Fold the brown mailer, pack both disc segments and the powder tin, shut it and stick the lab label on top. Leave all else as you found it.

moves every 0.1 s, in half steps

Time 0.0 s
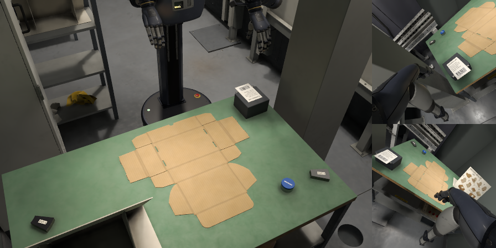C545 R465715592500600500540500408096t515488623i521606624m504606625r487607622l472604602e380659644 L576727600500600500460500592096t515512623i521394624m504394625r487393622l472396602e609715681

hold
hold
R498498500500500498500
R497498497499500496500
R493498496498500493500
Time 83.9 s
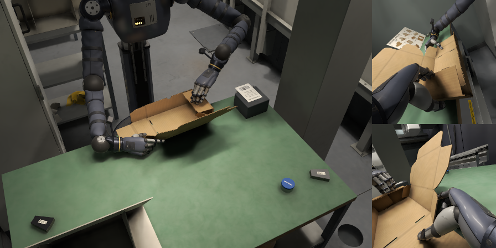C545 R462783504560548564579472446065t522493624i515602625m506543574r491540566l479539559e393755558 L513769554488598481566522571065t515485626i521405627m504406625r488402622l472404606e566732651

Rt488503500 L508516492479516511500t502472493i500519500m500511499r500506500l500504502e498510522
Rt486504500 L507512489479512509500t501479493i500518498m500516499r500507500l500505502
Rt485504499 L503510488480510505500t500491496r500510500l500506502
L499508489482506506500t499503500i500506497m500505500r500506500
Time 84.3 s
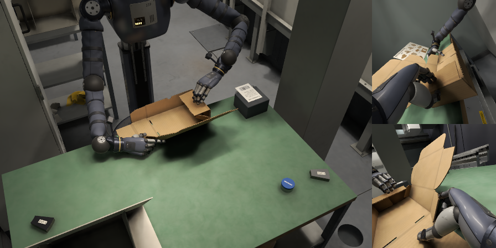C545 R462783503560548564579472446065t522493624i515602625m506543574r491540566l479539559e394755558 L514770552479592468571537560027t518465621i520421627m504423624r488411622l472409609e565735656

Rt484504499 L495508488484502506500t498511502r500508500l500506501
L492508490486500505500t497525503i501492499m500490501r499500500l500501500
R502514500 L492508490487496503500t498517503i501497501m500497501r500505500l500505500
Rt484503500 L492508492487492503500t499515501i501494501m500496501r500501500l500502500
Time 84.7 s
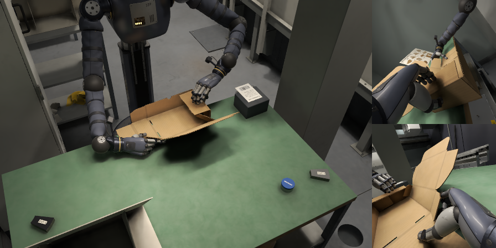C545 R462783504560548564579472446064t522494624i515602625m506543574r491540566l479539559e394755558 L512771551475587457569547555051t515485624i521418625m504418625r487416622l472414609e563739658

R501512502497502497500 L493506494487492503500t500504500i500498500r500501500
L497504495491494502500i500497500
hold
Rt483503499
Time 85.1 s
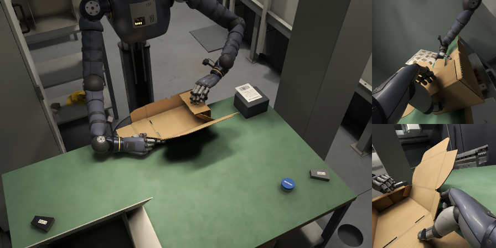C545 R462783504561548563579472446063t522495624i515602625m506543574r491540566l479539559e393755559 L511771550476584451566551555057t515489624i521416625m504418626r487418622l472416609e562741661

hold
Li500501500
R504514501t482503499
L500502500i500502500
hold
Li500502500
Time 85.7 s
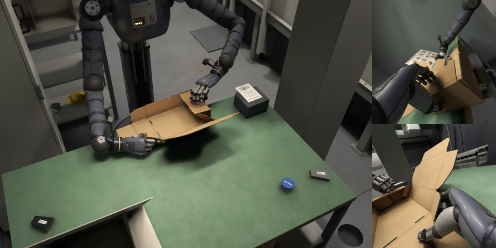C545 R462783503561548563579472445064t522494624i515602625m506543574r491540566l479539559e393755558 L511771550476584450566551555057t515489624i521416625m504418626r487417622l472416609e562741661

Rt481503499 L500502498
Li500503500
Ri501499500
R503512503497498497500t481502499i501501500
R505510503494494492500t480502498 Li501503500
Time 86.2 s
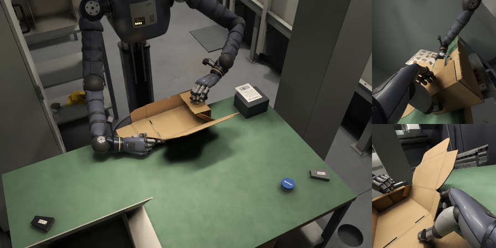C545 R462783504560548564579472446064t522494624i515602625m506543574r491540566l479539559e394755558 L511771550476584451566551555056t515489624i521417625m504418626r487417622l472416609e562740661

R507506506488490489500t480502498
R506502510479488486500 Li501503500
R503500513471488484500t479504499i502499500 Li500503500
R501500513467488485500i502499501
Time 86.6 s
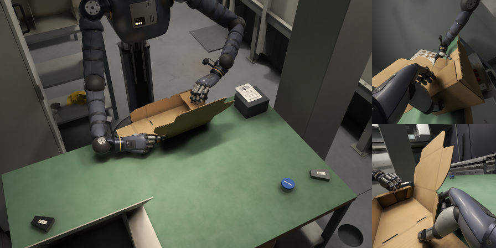C545 R462781505560551562580460456063t522495624i514602625m506543574r491540566l479539559e395754557 L511771550476583450566551555056t515489624i521417625m504418626r487417622l472416609e562740661

R502504515466490487500t479505500i502497501
R503506513470494490500i501497501 Li500503500
R501510513471496493500t488504500i500495501
R501512513473496493500t492510500i500488502m500500498r499501499l500500499
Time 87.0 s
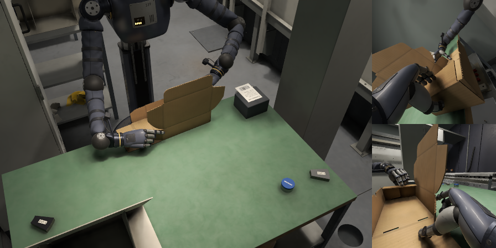C545 R461780507559559555580449469058t522499626i515600625m506543574r491540566l479539559e393756560 L511771550476583450566552555056t515489624i521417625m504418626r487417622l472416609e562740661

R503512511477496494500t493520500i501478503m500500497r500500497l500500497
R504512507t494525499i502473502m500500497l501500497
R502510507495498497500t496510500i502481502m500500497r500500497
R499504504t498499499i501494499m500500497r500500497l501501497
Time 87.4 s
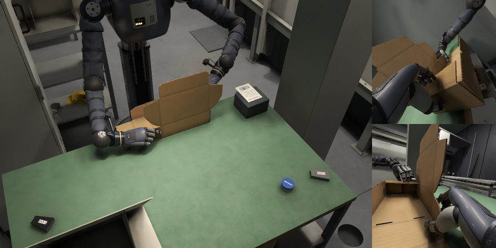C545 R462781508559564548580444477024t517522625i516578628m506543571r490540562l479539557e392758562 L511771550476584451566551555056t515489624i521418625m504418626r487417622l472416609e562741661

R498500501t498490500i500506499m500500497
Rt498489500i500508499m500500497r500500497e492498498
Rt498490500i500506499m500500497r500501497l500500498
Rt498490500i500505499r499501498l500501499
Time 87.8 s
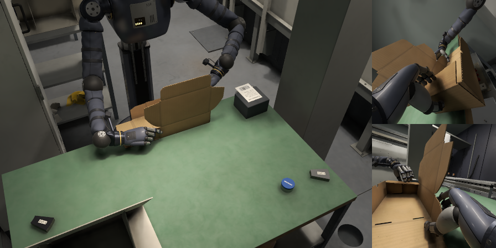C545 R462781508560564548579443477032t517518625i515585627m506544567r491540559l479540554e391758562 L511771550476584451566551555056t515489624i521418625m504418626r487417622l472416609e562741661

Rt498482500i500508499r499502500
Rt498482500i500508500m500500501r500501502l500500501 L497504497506500493500t501495500i500503500m500502500r500506500l500506500
Rt498482500i500506500m500500503l500499502 L495508495513502481500t501492500i500504500
Rt497479498i500505499m500499507r500499507l501498506 L495512495518502471500
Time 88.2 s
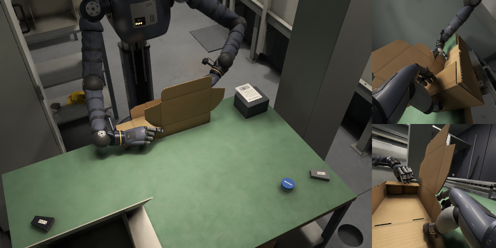C545 R462780508560564548579443478041t517514626i515594626m506543567r490541560l479540554e391758562 L511772550481587455570544556053t515487624i521419625m504419626r487422622l472420609e564738658

Rt497476497m500500506l500499506 L496514493520500470500t500493499i500504499m500502499r500503500l500502500
R496508501503500503500t496472495i500504499m500500505 L496514493516500477500
R492506500508502508500t495470494l500500501 L497510495507500487500t500494500i500505500m500503500r500502500l500502500
R490506499511504513500t494469493i500503500 Lr500503500l500503500
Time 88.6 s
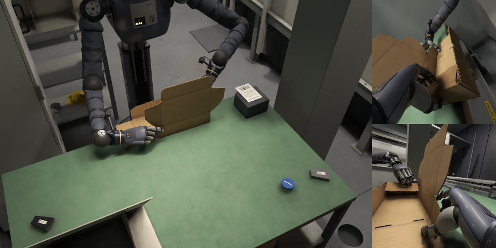C545 R462779508559564549580445476052t519504625i515598625m506543574r490540566l478539560e391758562 L511774550496593464575526560046t515483624i521422625m504421625r487425622l472422609e564736652

R490506499511504513500t493472492 Lt501495500i500504500m500503500
R490504499511502513500t492475491i500502500 Lt501494500i500505500m500503500r500503500l500503500
R488504499511502513500t491480491 Lt501493499
R485502496507504512500t492487494 Lr500502500
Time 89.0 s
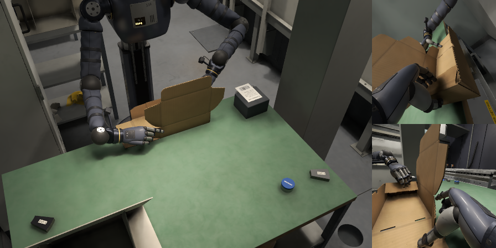C545 R460779508553566553584456469077t517480620i515601625m506543574r490540566l479539560e389757561 L511774550496593464576526560044t515482625i521424625m504423625r487428622l472426609e564736652

R476500490502504509500t493496498i500499500
R465496485498504510500t498513505i500496501 Lt501493499i500505499m500503499r500502500l501502500
R454492480495508511500t501530509i500484503m500500498r500500498l500500499
R446486478493514511500t504541509i501472503m500500497r500500497l501500497 L500502500
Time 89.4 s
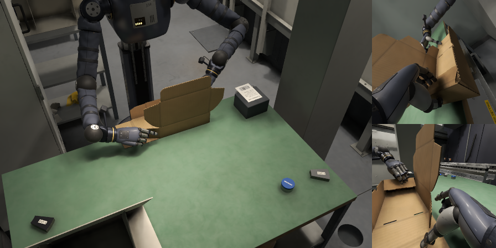C545 R452778505550570551586463466067t512488623i515596626m506543574r490540566l479539559e383757561 L511774549496593464576526560041t515481624i521425625m504425625r488430622l473428609e564736652

R436482477489522512500t504550502i503458498m500500497r500500497 Lt501495500i500503500m500502500
R437476488488526515500t501494498i500509497m500500502r500500502l500500501 Lt501497500i500502500m500501500
R456468509489524520500i499523497 Lt501498500
R478462528488524522500t499474498i498527499 Lt501498500
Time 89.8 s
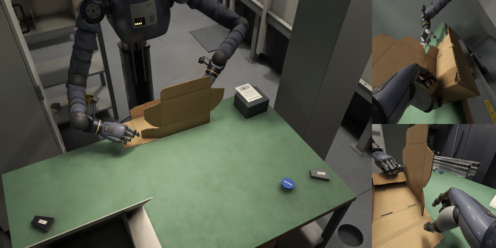C545 R440773503549580535583470454042t515507626i516585627m506543574r490540565l479539559e370758567 L511774549496593464576526560041t515481624i521425625m504425625r488430622l473428609e564736652

R488462538490522524500t500491498i500510499 Lt501499500i500501500
R491462541489522526500i500501500
R493462542489522526500t500508501i500490501m500500499r500500499l501500499
R500464541488514524500t500502500i500498500m500501500r500499500l501500500 L499502498t501499500
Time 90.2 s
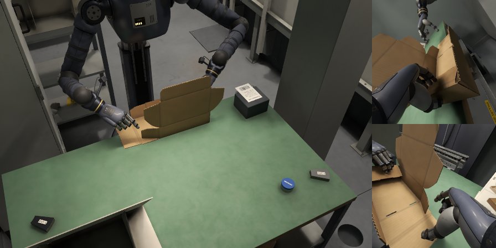C545 R437765511537591520579481441053t515500625i515592626m506543574r490540566l479539559e360758574 L511774550496593464576526560042t515481624i521425625m504425625r488430622l473428609e564736652

R517474539482500522500t500512501i500489501m500500498r500500498l500500499
R533486533479488519500t500498499i500504499m500500501r500500501l500500501 Lt501499500m500500501
R543494527478478515500t500496499i500505499
R545500524479474511500m500500501r500500501
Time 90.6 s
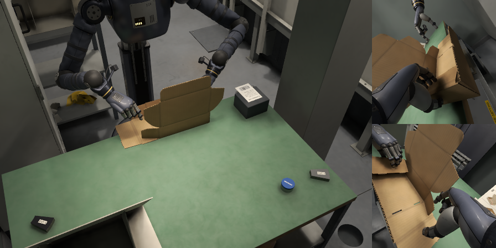C545 R441761517523597508583485447046t515505625i515588626m506543574r490540566l479539559e359757572 L511774549496593464576526560042t515482625i521425625m504425625r488430622l473428609e564736652

R546500522479474509500
R545500524479472511500t500499500
R545502524479472511500 Lm500500499
R545502524481474512500t500501500i500499500
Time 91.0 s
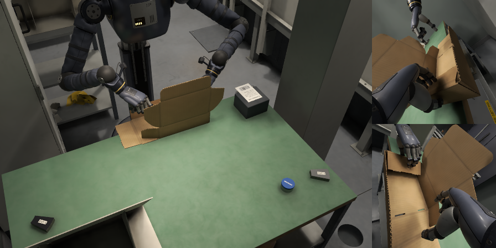C545 R452761523513599494595486471054t515500624i515593625m506543574r490540566l479539560e364756567 L511774549496593464576526560043t515482625i521425625m504424626r488430622l473428609e564736652

R544500524481474512500
R544500524479474511500t500503500i500498500 L500502500m500501500
R544502524479474511500t500501500i500499500
R544502524479472509500
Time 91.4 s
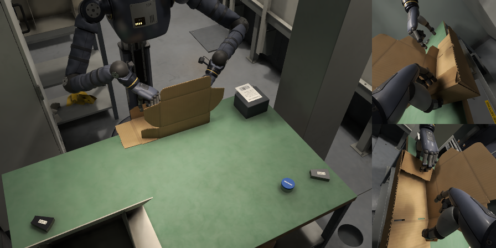C545 R462762528507598480599492492051t515502624i515592625m506543574r490540566l479539560e371755563 L511774549496593464576526560043t515482625i521425625m504425625r488430622l473428609e564736652

R545502524479472509500
R545516520483476510500
R543540511490482508500
R539562502495488505500
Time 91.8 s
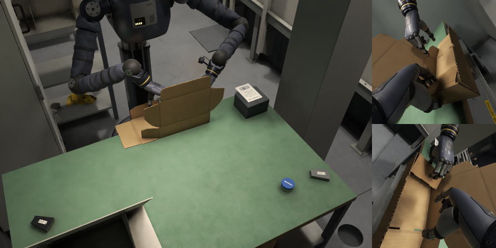C545 R471766531504595469599499511051t515502624i515592625m506543574r490540566l479539560e378755560 L511774549496593464576526560043t515482625i521425625m504425625r488430622l473428609e564736652

R533574494501494502500
R521564491504500501500e515518520
R510532494
hold
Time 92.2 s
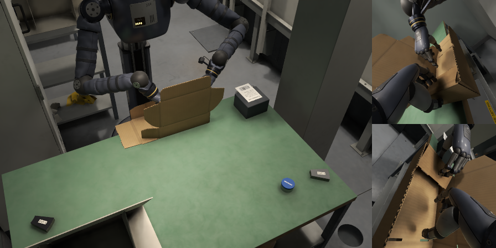C545 R477778530503595470599501513051t515502624i515592625m506543574r490540566l479539560e381758563 L511774549496593464576526560043t515482625i521425625m504425625r488430622l473428609e564736652

hold
hold
hold
R498516500502500500500
